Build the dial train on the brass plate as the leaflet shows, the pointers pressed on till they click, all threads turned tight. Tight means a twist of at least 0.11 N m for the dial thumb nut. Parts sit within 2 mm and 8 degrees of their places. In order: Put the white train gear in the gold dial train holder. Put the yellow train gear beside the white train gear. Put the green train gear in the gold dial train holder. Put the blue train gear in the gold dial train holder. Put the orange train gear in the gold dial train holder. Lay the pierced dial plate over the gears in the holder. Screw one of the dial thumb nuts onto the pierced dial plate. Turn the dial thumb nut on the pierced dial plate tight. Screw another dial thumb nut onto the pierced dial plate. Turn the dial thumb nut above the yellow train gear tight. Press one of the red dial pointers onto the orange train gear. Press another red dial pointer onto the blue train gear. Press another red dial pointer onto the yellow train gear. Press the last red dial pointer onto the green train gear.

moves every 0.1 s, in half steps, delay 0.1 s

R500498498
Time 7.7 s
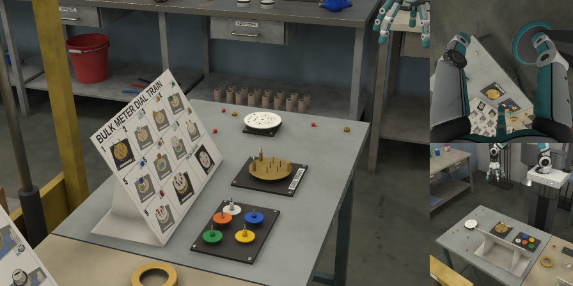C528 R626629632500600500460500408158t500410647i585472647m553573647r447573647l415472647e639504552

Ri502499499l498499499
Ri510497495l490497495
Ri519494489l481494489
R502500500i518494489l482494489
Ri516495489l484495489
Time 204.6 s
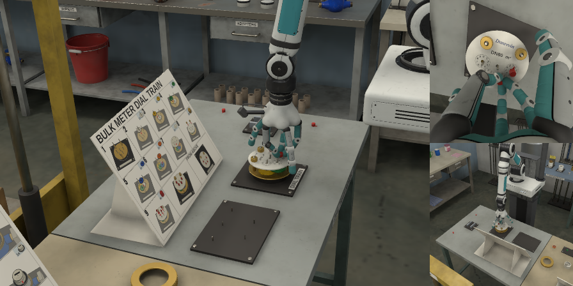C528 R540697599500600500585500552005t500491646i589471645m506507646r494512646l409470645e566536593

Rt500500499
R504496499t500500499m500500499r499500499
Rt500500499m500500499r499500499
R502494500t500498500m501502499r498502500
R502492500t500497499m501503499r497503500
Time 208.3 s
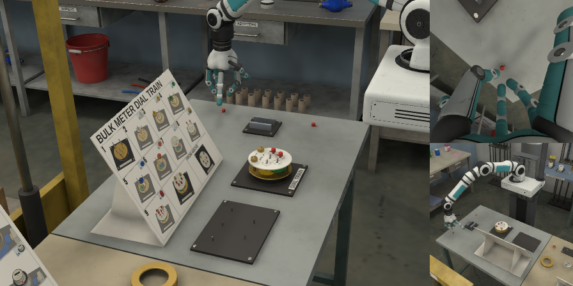C528 R504699704501600500410501543020t500482646i612464629m511514646r490515646l389464631e564582641

R502502502500500502500
R502498500
hold
hold
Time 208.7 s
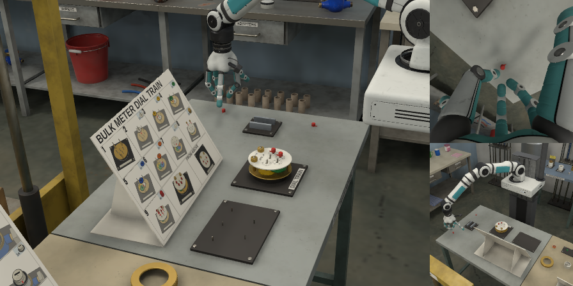C528 R504699705500600500410500543020t500482646i612464629m511514646r490515646l389464631e564583642

hold
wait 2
R499496496
hold
hold
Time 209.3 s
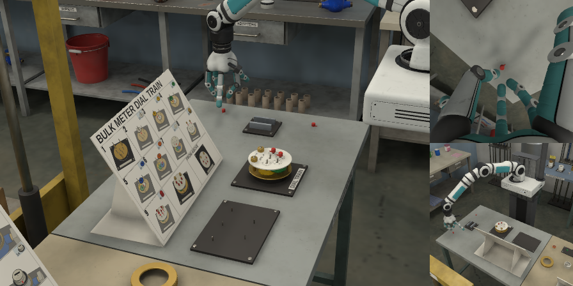C528 R504699704500600500410500543020t500482646i612464629m511514646r490515646l389464631e564582641

hold
R502514498
R501528496
R501540494
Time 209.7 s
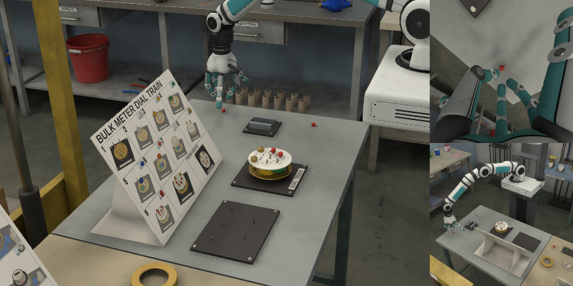C528 R504702704500600500410500543020t500482646i612464629m511514646r490515646l389464631e563585642

R501540496
R502536498
R502526500
R502518500
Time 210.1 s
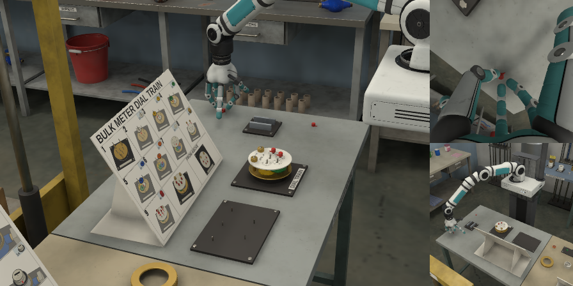C528 R504710703500600500410500543020t500482646i612464629m511514646r490515646l389464631e562591642

R500508500
R502502498
hold
hold
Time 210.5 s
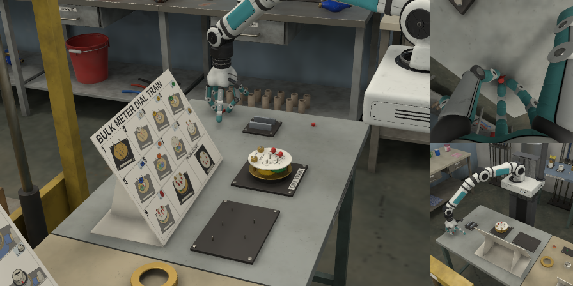C528 R503712704500600500410500543020t500482646i612464629m511514646r490515646l389464631e562592642

Rt500501500r500499500
Rt500505500m498497500r502497500
hold
Rt500505500m497497500r502497500
Rt500505500m497497500r503496500
Rt500505500m497497500
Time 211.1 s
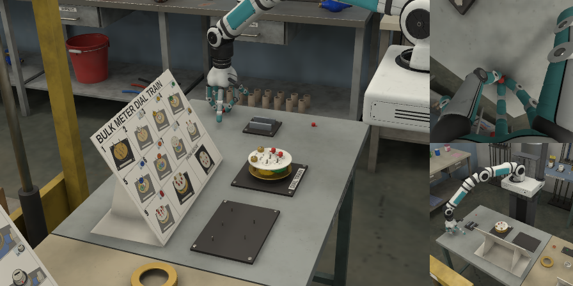C528 R503712704500600500410500543011t500488647i612464629m508511646r492512647l389464631e562592642

Rt500499500m498496500r499500500
Rt500503498m499499499r501498498
Rt500506496i497501503m498497497r503495497l501500500
Ri494502505m499498498r503496498l503501503
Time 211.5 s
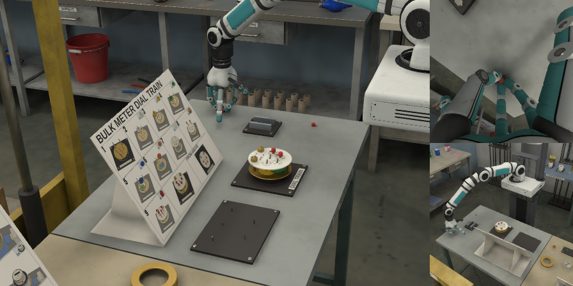C528 R503712704500600500410500543009t500489647i612464630m507510646r492511647l389464631e562592642

Rt500504498i494502505m499498499l503501503
Ri494502505l502501501
Ri495502504m498498499
Rt500504498i495502504l501500501
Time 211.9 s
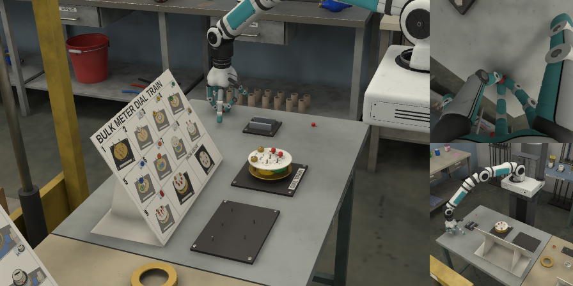C528 R503712704500600500410500543009t500489647i606466635m508510647r492511647l394466636e562592642

hold
R502496500i497501502
R502486498i497501502m498498498
R501474496
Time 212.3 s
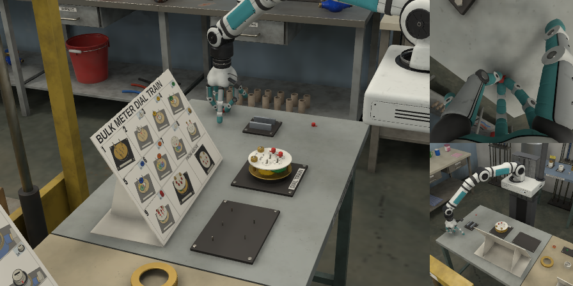C528 R503711704500600500410500543009t500489647i601467638m507510647r492511647l395466636e562591642

R505458483500504500500t500505498
R509448468500512500500i498500501l501501500
R515446443500520500500
R520452420500526500500r503496497
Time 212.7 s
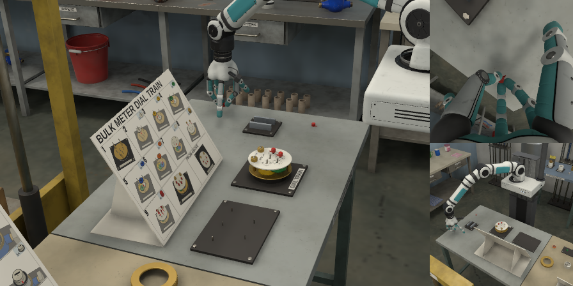C528 R505701697500600500414500550009t500489647i599468640m507510646r492511647l397467638e563577639

R524460405500532500500i499501501
R525468401500536500500t500505497i498501501m497497498r503495497l497499498
R525474399498540498500
R527476399498544498500l497499498
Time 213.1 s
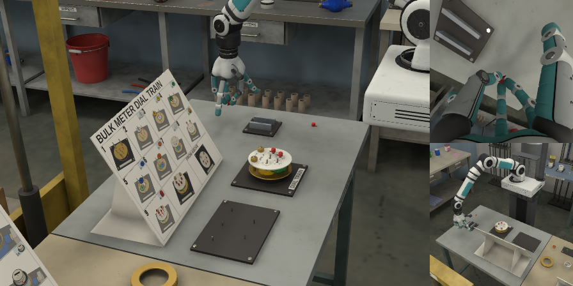C528 R510695679500600501427499568009t500489647i597469641m507510646r492511647l399467639e565559629

R526480397500546500500
R526484397500546500500
R526486397498548500500
R526488397498548500500
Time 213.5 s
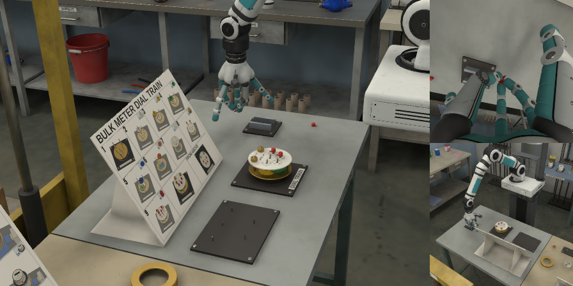C528 R516691653500600501459499591009t500489647i596469641m507510646r492511647l397467638e567547618

R526490397498548500500
R528492396498548500500
R528492396498548500500
R526494397498546500500
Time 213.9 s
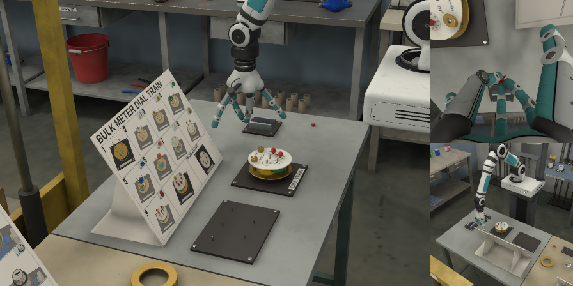C528 R520689633500600501490499599009t500489647i596469641m507510646r492511647l397467638e568539607

R526496397500542498500
R529498398500540498500
R527500401498536500500
R526502405498532502500
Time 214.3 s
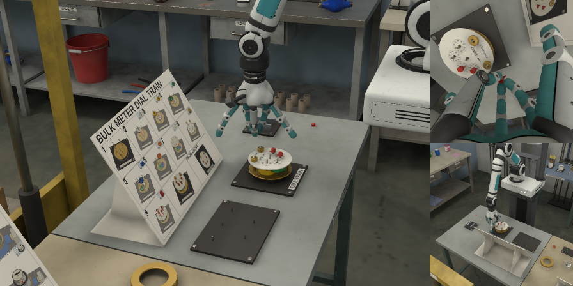C528 R526689608500600501524499597009t500489647i596469641m507510646r492511647l397467638e569535595

R524506417498524500500
R520508432498518500500
R513508453498512500500
R510508470498506500500
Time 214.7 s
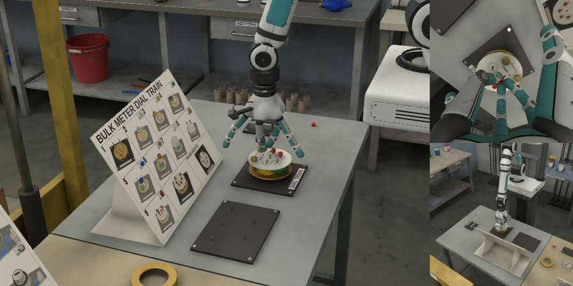C528 R530691594500600501537499593009t500489647i596469641m507510646r492511647l397467638e568534587

R506506487
R503502495
hold
hold
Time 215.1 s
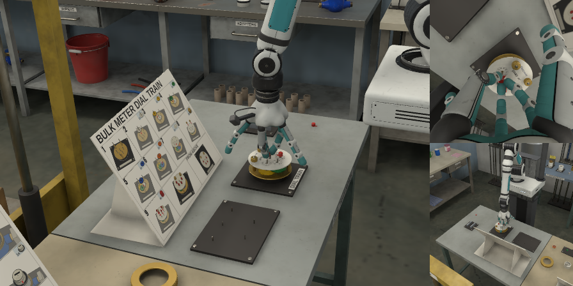C528 R531692591500600500539500592009t500489647i596469641m507510646r492511647l397467638e567534586

hold
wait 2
R505500503
hold
hold
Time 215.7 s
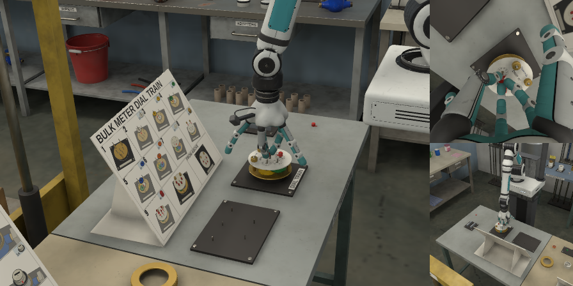C528 R531692591500600500539500592009t500489647i596469641m507510646r492511647l397467638e567534586

R502498502
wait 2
R500500502
R498502502500498500500
R500504502
R502506502
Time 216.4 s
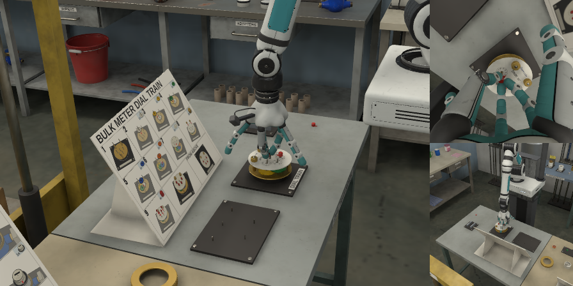C528 R530693591500600500538500593009t500489647i596469641m507510646r492511647l397467638e567535587

R502506502i499500501m498498499r504495497
R502506502
R502506502
R502506502
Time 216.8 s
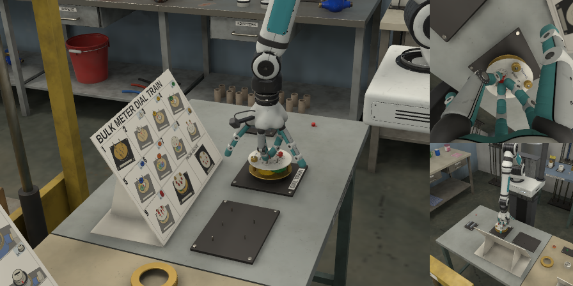C528 R530694592500600500538500593009t500489647i596469642m507511646r492511647l397467638e565536587

R502508500
R502508500
hold
hold
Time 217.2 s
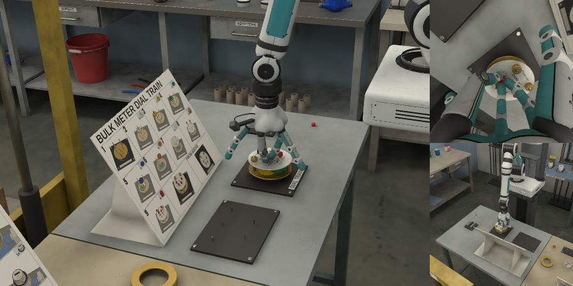C528 R530696591500600500538500593009t500490647i595469642m507511646r492511647l397467638e564537587

hold
hold
Rt499510494i502499499m494493495r506491494l499499499
Rt499518488i501500499m490487490r510485489
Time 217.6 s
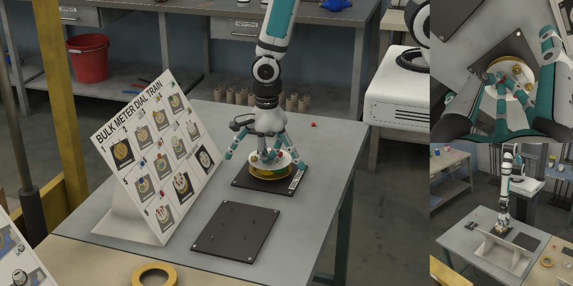C528 R530696591500600500538500593008t500490646i596469642m507510646r492511647l397467638e564537587

R502500502t499523484i498501501m487484487r513481486l501500501
R502504502t499522484i497501502r513481485l502501501
R502506502i495502502l502501501
R502508502t499522484i496501502m489485488l502501501
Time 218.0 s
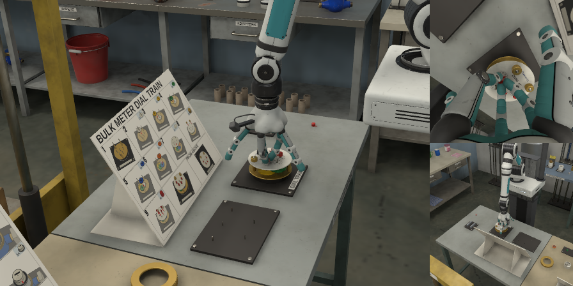C528 R530697592500600500538500593006t500491646i592470644m505510645r493511646l400467639e563538587

R504512501t499522485l505502503
R504514501t499521485i498501501l506502504
R504514499
Rt499521485l504501502
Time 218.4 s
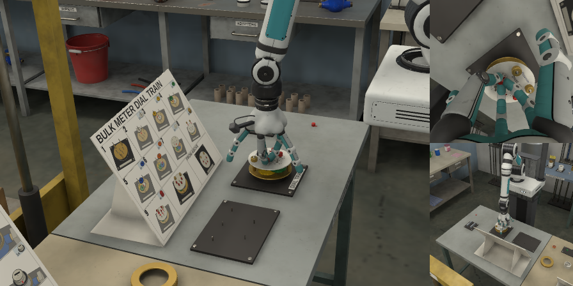C528 R530698592500600500538500593005t500491645i590471645m505509644r493510646l405469643e562539587

hold
R506502501t499522485m490486490
R506496499t499522485l503501501
hold
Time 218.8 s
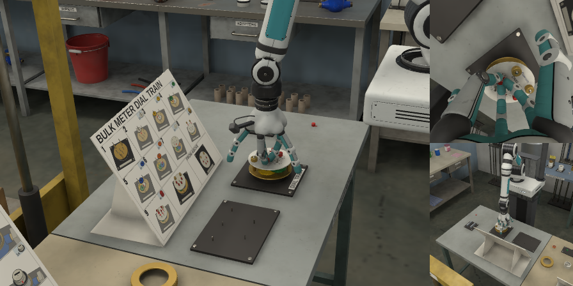C528 R530697592500600500538500593006t500491646i590471645m506509645r493510646l408470644e563538587

Rt499522484l503501501
R504500501
hold
hold
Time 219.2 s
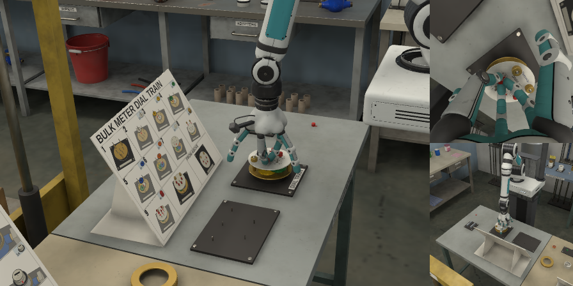C528 R530697592500600500538500593006t500491646i590471645m506509645r493511646l411471645e563538587

R504500501500508500500
R504500501500514500500
R504500499500510500500
Rt499522484r512480485
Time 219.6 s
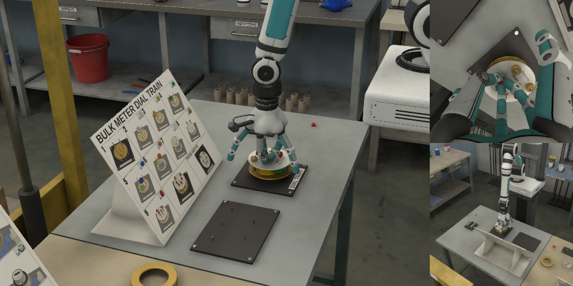C528 R530697592500600500544500590006t500491646i590471645m506509645r493511646l411471645e563538587

Rt499522484
Rt499522484
Rt499517489m491489492r509485490
Rt500506497m497496498r503495497
